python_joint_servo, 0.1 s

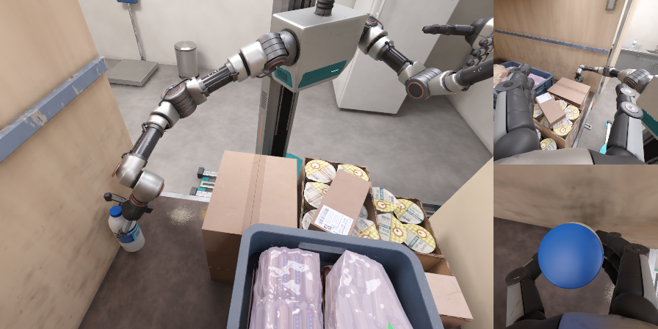R joints -38 63 43 60 -144 71 -12, 170 -939 705, -26 -51 -82, -90 44 1, 68, tips 0 -45 145, 23 36 146, 0 41 146, -23 39 147. L joints 71 -1 -19 72 -74 85 -131, 534 -71 1288, -30 -95 -7, -96 30 1, 126, tips 0 76 145, 23 -74 147, 0 -74 147, -23 -74 147. Torso joints 611. Base. Camera 785 -865 1502, -56 41 -72, 56 83 4
right.servo_j([-0.663, 1.094, 0.752, 1.040, -2.515, 1.239, -0.208])
right.gripper.move(0.068)
right.move_thumb(0.000, -0.045, 0.145)
right.move_index(0.023, 0.036, 0.146)
right.move_middle(0.000, 0.041, 0.146)
right.move_ring(-0.023, 0.039, 0.147)
left.servo_j([1.235, -0.020, -0.337, 1.251, -1.291, 1.491, -2.281])
left.gripper.move(0.126)
left.move_thumb(0.000, 0.076, 0.145)
left.move_index(0.023, -0.074, 0.147)
left.move_middle(0.000, -0.074, 0.147)
left.move_ring(-0.023, -0.074, 0.147)
torso.move(0.611)
base.move(0.000, 0.000, 0.000)

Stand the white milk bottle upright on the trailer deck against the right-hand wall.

right.servo_j([-0.616, 1.116, 0.648, 0.920, -2.465, 1.141, -0.217])
right.gripper.move(0.054)
right.move_thumb(0.000, -0.015, 0.139)
right.move_index(0.023, 0.022, 0.143)
right.move_middle(0.000, 0.024, 0.144)
right.move_ring(-0.023, 0.021, 0.144)
left.servo_j([1.234, -0.019, -0.336, 1.251, -1.290, 1.492, -2.281])
